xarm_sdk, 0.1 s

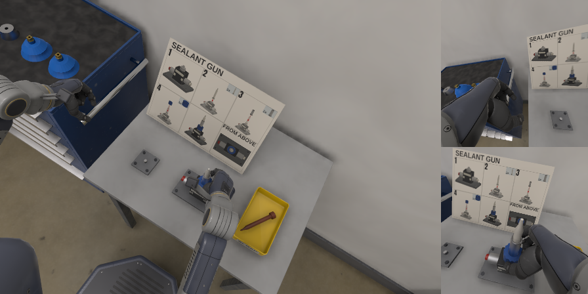R 476 -36 115, 5 46 -89, 99 -12 -1, 23, tips 16 20 124, 20 73 126, 6 44 65, -10 40 58, -21 40 53. L 434 326 240, 15 -31 -94, -91 -42 0, 21, tips 15 -22 124, 15 -73 125, 6 -43 74, -10 -40 66, -21 -39 59. Base. Camera 174 -118 959, 45 11 -88, 50 -85 15
right.set_servo_cartesian([475.9, -35.9, 114.9, -179.2, -27.7, 82.7])
right.set_gripper_position(208)
right.move_thumb(15.7, 19.7, 124.3)
right.move_index(20.1, 72.8, 125.5)
right.move_middle(6.2, 43.5, 65.1)
right.move_ring(-10.1, 40.1, 57.9)
right.move_little(-21.4, 40.4, 52.9)
left.set_servo_cartesian([434.5, 326.2, 239.6, -179.7, -20.4, -65.4])
left.set_gripper_position(187)
left.move_thumb(14.7, -21.6, 124.3)
left.move_index(15.1, -72.6, 125.4)
left.move_middle(6.2, -42.9, 73.6)
left.move_ring(-9.9, -40.5, 65.7)
left.move_little(-21.4, -39.1, 59.4)
base.move(0.0, 0.0, 0.0)

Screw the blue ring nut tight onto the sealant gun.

right.set_servo_cartesian([476.3, -35.2, 115.7, -179.6, -28.0, 63.8])
right.set_gripper_position(77)
right.move_thumb(19.6, 50.6, 115.3)
right.move_index(19.9, 41.6, 114.3)
right.move_middle(6.2, 43.5, 63.5)
right.move_ring(-10.0, 40.6, 57.2)
right.move_little(-21.0, 40.7, 51.9)
left.set_servo_cartesian([434.4, 325.9, 239.8, -179.7, -20.4, -65.5])
left.set_gripper_position(188)
left.move_thumb(14.9, -21.7, 124.2)
left.move_index(15.0, -71.7, 125.3)
left.move_middle(6.4, -43.1, 73.5)
left.move_ring(-9.9, -40.5, 65.9)
left.move_little(-20.7, -38.9, 58.6)
base.move(0.0, 0.1, 0.0)
